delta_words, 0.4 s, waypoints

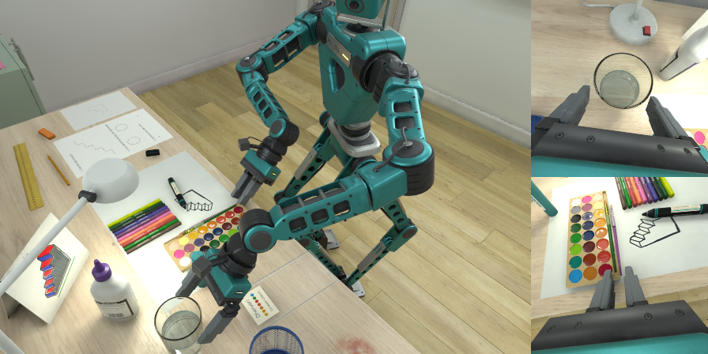R -68 726 709, -56 72 -42, -60 0 80, 20. L -132 673 351, -57 74 -35, -53 0 85, 94. Camera 751, 0 68 74, 100 0 0

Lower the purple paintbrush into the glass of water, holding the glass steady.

R left 22 near 16 tipaway 0 L left 14 down 20 near 9 tipaway 0
